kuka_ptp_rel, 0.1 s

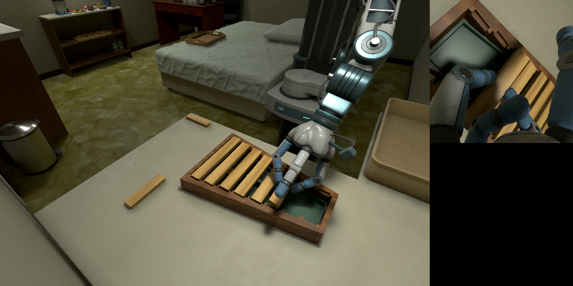R joints -87 74 22 110 15 18 87, 566 196 73, 52 -13 -85, 7 -98 19, 23, tips 0 -23 158, 107 0 151, 0 19 158, 23 0 98. Torso joints 498. Base. Camera 973 308 507, -59 -51 -63, -64 76 -1

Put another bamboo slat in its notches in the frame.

PTP_REL {A1 0.13, A2 -0.10, A3 0.40, A4 -0.07, A5 -0.04, A6 -0.30, A7 0.07}
GRIP(8.1)
